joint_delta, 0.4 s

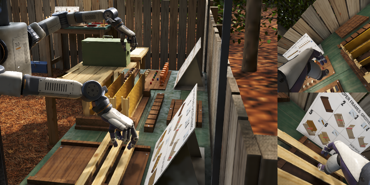R joints 85 64 -97 85 -113 47 -142, 642 -417 67, 0 1 -100, 100 -10 0, 35, tips 15 22 124, 24 72 126, 6 72 125, -10 40 66, -21 39 59. L joints 129 74 -121 93 93 -60 12, 574 454 244, 0 1 -100, -99 10 0, 21, tips 15 -29 125, 24 -65 125, 7 -65 125, -10 -40 65, -21 -39 60. Torso joints 675. Base. Camera 779 -1493 603, -7 95 -30, 100 7 0

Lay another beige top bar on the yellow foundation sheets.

R478494503432540460432501t500500500i500501500m500500500l500499499 L500500500500500500500499t500500500i500500500r500500499l501500499 B500500500
